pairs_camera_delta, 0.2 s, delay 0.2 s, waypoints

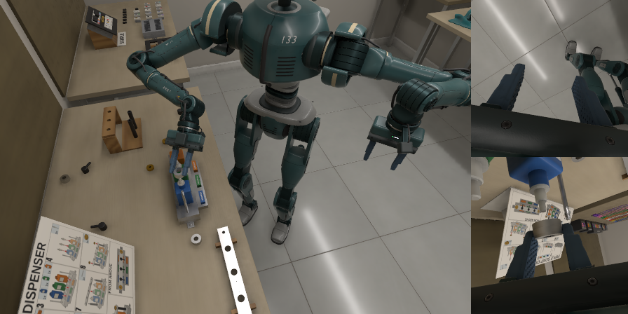R -178 43 876, -20 97 -10, 97 18 -18, 32. L 392 8 760, 1 66 75, -87 -36 34, 60. Base. Camera 1687, -2 -67 -74

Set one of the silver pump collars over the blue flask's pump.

R: position x=+0 y=+6 z=+6 rotation rx=-0.1 ry=+0.2 rz=+0.0 grip=-2 | L: position x=+0 y=+0 z=+0 rotation rx=+0.0 ry=+0.4 rz=+0.2 | base forward=+0 left=+0 turn_left=+0.0
